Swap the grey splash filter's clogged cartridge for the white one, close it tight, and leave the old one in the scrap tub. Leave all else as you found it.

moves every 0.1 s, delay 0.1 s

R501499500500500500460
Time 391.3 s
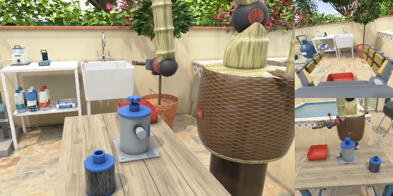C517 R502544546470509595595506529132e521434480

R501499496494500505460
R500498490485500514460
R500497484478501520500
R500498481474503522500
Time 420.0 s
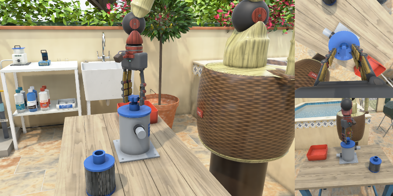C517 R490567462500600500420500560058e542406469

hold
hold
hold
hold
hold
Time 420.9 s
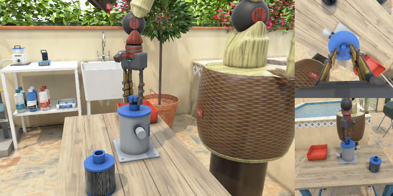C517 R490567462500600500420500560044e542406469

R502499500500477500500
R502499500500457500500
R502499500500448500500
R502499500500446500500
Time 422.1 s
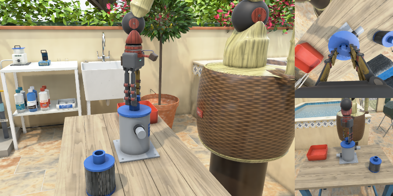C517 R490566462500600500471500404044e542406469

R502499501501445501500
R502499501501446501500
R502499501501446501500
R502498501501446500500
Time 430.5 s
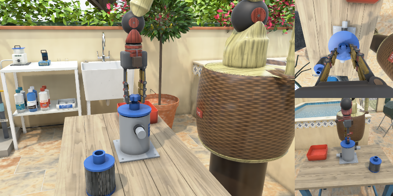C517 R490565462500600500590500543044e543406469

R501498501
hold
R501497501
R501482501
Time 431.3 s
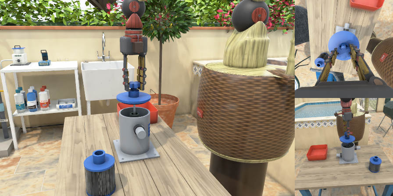C517 R489551463499600500587501550044e551399470

R456484520500492499500
R450501522500492500500
R450509522500491501500
R456516521501491501500
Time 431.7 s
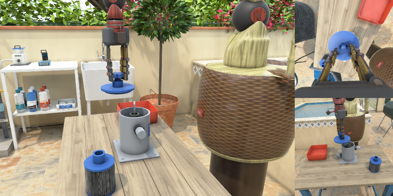C517 R470546471501600499580499560044e545400474

R459520521501490502500
R462526519500489502500
R463531517500489502500
R467538515500489501500
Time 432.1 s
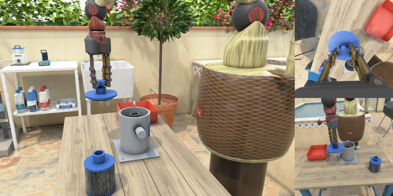C517 R452557479501600499570500571044e529411478

R471542513500488501500
R477545510500487502500
R483547508501487502500
R489549506501487502500
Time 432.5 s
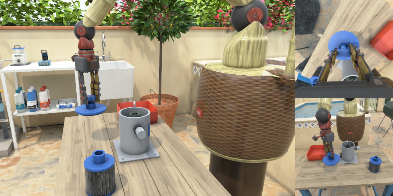C517 R440576484501600499556500583044e514428481

R494550503500487501500
R497545501500488501500
R499538500500490501500
R501528500500492502500
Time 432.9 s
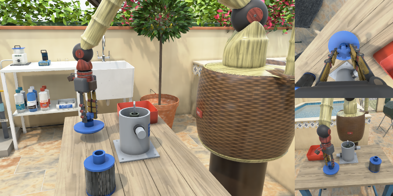C517 R437597486501600500540500592044e504444482

R502521499500495501500
R502513499500497501500
R501508499
R500503500
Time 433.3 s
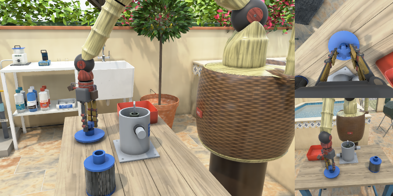C517 R437606486500600500533500594044e501452483

hold
R501499500
hold
R501500500500500501514
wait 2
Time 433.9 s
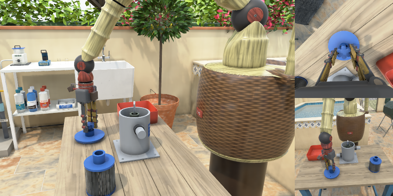C517 R437607486500600500533500594044e501453482

hold
hold
hold
hold
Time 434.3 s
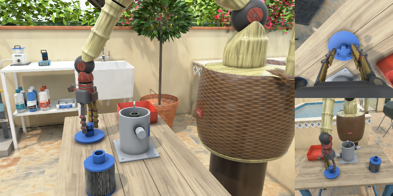C517 R437607486500600500533500594058e501453482

hold
hold
hold
R501498499
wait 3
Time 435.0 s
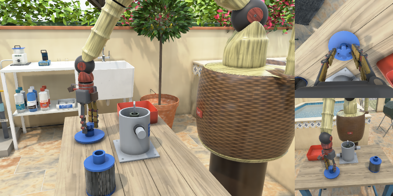C517 R437607486500600500533500594058e501453482

R501486500500500504500
R501473500500500508500
R501467500501500513500
R502469499501500516500
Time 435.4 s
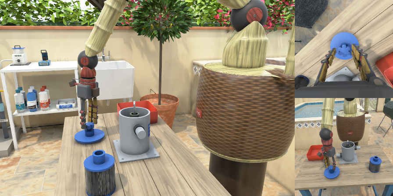C517 R437600486491600500533503594058e504447482

R502467498501500518500
R502466498501500518492
R503471498500500514500
R503477499500500509500
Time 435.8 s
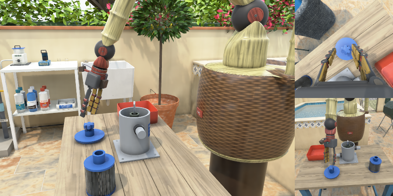C517 R437587485466594502532509594058e515433481

R502480500500500508500
R502480499501500508500
R505478499501499508500
R506474498501499508500
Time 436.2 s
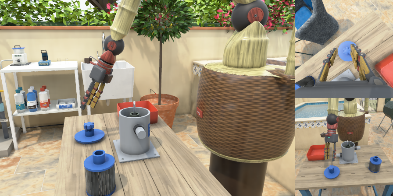C517 R438578485454589503530513595050e521426480

R508473497500500508500
R508473497500500508500
R511470496500499507500
R516465494500499507500
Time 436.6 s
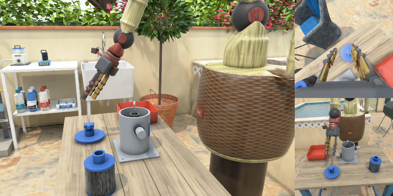C517 R441567483444583503528515595050e530419479

R522461491500498506500
R530463487500497503500
R537467484500497499500
R542476482500497494500
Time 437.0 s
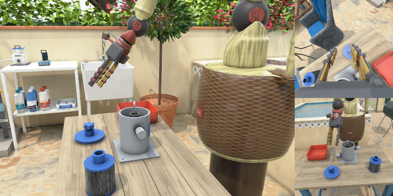C517 R452552479438579501523517596050e544407478

R544486480500496490500
R542497482500495488500
R538503484500496487500
R532506487500497486500
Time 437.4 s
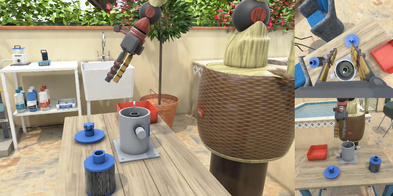C517 R470547471449586499520513597050e558398475

R526508488501497487500
R523510490501497488500
R522511490501497487500
R524514490502497485500
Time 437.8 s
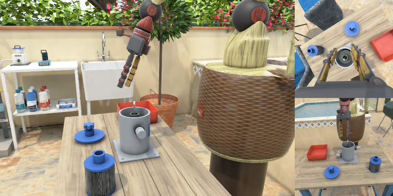C517 R480551466466594497518509598050e559396473

R524520491502497483500
R519524493502497482500
R512524496501498483500
R506521499501500487500
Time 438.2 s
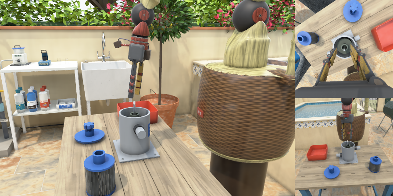C517 R489560462490599499515502599050e550400470

R503515501500500492500
R502507502
R502500502500500500500
hold
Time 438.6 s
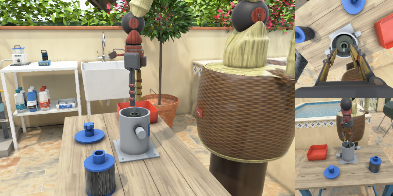C517 R490566462500600500515500599050e541405469

hold
R500510501
R500521501
R500530501
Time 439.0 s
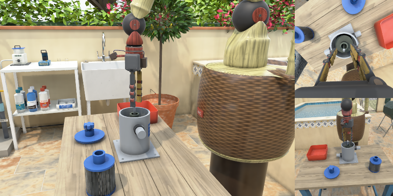C517 R490569462500600500515500599050e540406469

R500531501
R502526501
R502518501
R502508501
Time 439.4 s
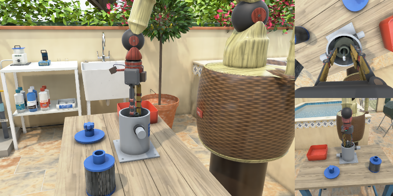C517 R490582462500600500515500599050e531415468

R501501501
hold
R501499501500500500477
hold
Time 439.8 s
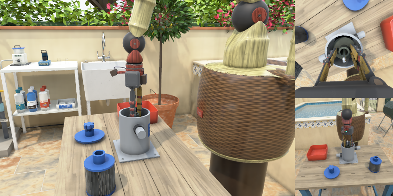C517 R490583462500600500515500599050e529417467

hold
hold
hold
hold
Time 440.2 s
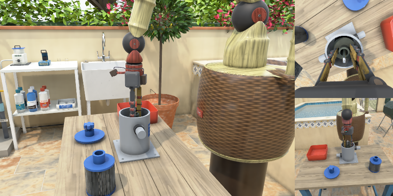C517 R490583462500600500515500599042e529417467

hold
hold
hold
hold
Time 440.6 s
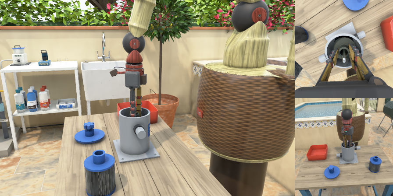C517 R490583462500600500515500599036e529417467

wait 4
R501499502
hold
hold
hold
R501481501
R501463501
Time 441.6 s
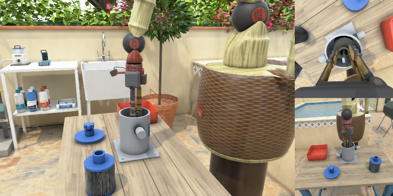C517 R490583462500600500515500599036e529417467

R501449501
R502445501
R500443501
R500443501
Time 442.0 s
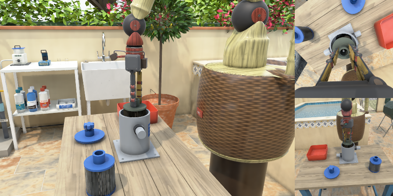C517 R490565462500600500515500599036e542404469

R500443501
R500444502
R500447509500502500500
R500452519500505500500
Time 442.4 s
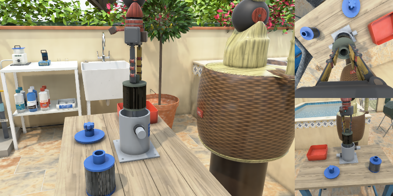C517 R490542462500600500515500599036e559393471

R500469535500509500500
R500488548500512500500
R499505554500514500500
R499513554501514500500
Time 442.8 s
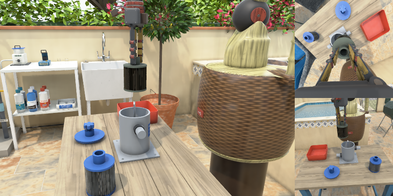C517 R490529475500600499527501596036e567388476

R500518552501513500500
R500520551501513500500
R500523550501513500500
R501525548501512500500
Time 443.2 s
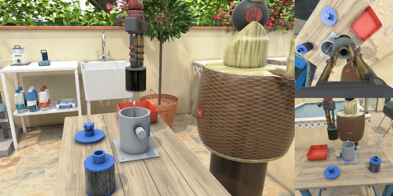C517 R489537497500600499546501589036e561391484

R501528547501511500500
R501529546502510500500
R500531544502510501500
R500533542501510501500
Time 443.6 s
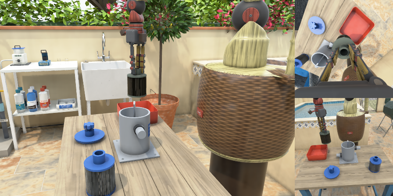C517 R490549517500600499560501580036e551398495

R501535540501509500500
R500536538501508500500
R500539534501507500500
R501541530501506501500
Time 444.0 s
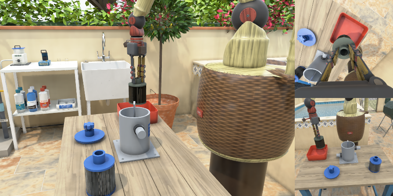C517 R489565535500600499570501571036e542409507

R501540522501504501500
R501535514501503501500
R502527506
R502520501
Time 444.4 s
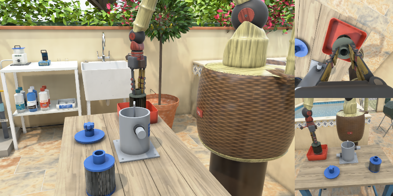C517 R489582545500600499575501566036e533422518

R501513500
R500509500
R501504499
hold
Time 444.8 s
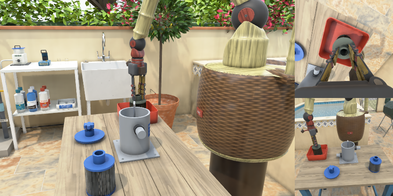C517 R489590545500600499575501566036e530427520

hold
R502501499500500500514
hold
hold
hold
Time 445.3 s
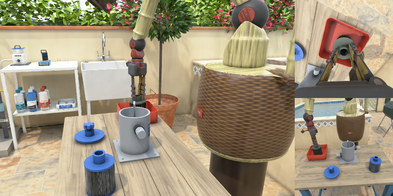C517 R489590545500600500575500566038e530427520

hold
hold
hold
hold
R501498499
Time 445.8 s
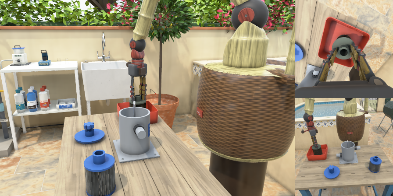C517 R489590545500600499575500566051e530428520

hold
R501498498
hold
R501498498
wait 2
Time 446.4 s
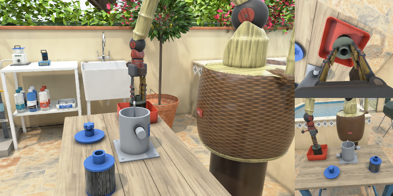C517 R489590545500600500575500566051e530427520

hold
R501483498503500503522
R500467496505499507500
R499457489507498512500
R499456481508496514500
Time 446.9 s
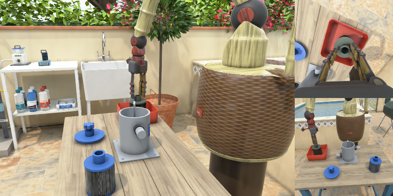C517 R489584545495600503575502566051e534421516

R496459471508494515500
R494465463507492514500
R493472457506491513500
R492477453506490513500
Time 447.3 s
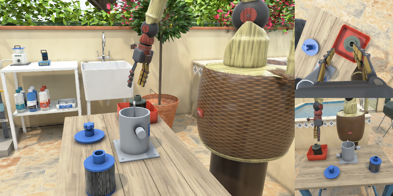C517 R487567533473595514568508573072e547407503

R491481448505488513500
R492484445503487512500
R492487444502487510500
R492490444501487509500
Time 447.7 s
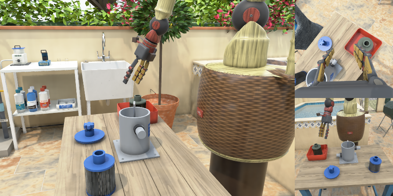C517 R483559513454587516553513584072e555402490

R492493444500486508500
R492495445500486506500
R492497445499486504500
R492499445499486502500
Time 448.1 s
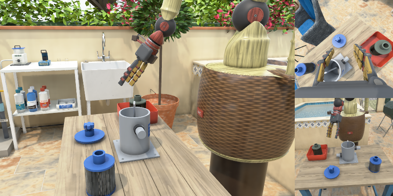C517 R480556489442581508534515593073e557402480

R493500445499486500500
R493501445499486499500
R493503445499486497500
R494504445499487495500
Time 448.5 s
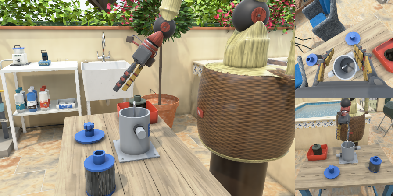C517 R476556466440580497515515598073e555403472

R494505446500488493500
R493506446501488492500
R493508447502488490500
R494508449502489489500
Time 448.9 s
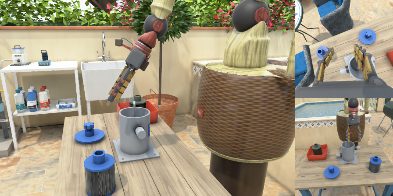C517 R472559443449585488500513599072e550404463

R496506461502492491500
R498504474501495494500
R500503481501496496500
R500502482502496496500
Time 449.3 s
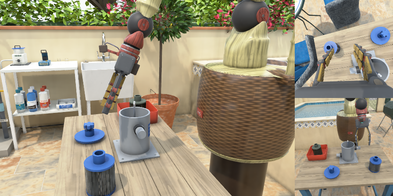C517 R470562426462592486489511599073e544407455

R500502481502497496500
R499504480502497495500
R498510471504495492500
R496515461506493488500
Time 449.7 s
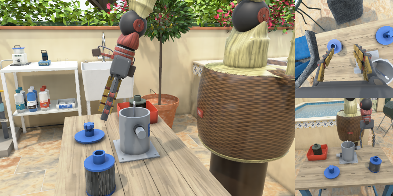C517 R469564418469594487485509598073e541409451

R496523460507493485500
R496528466507494485500
R499528480506497487500
R501523494505499490500
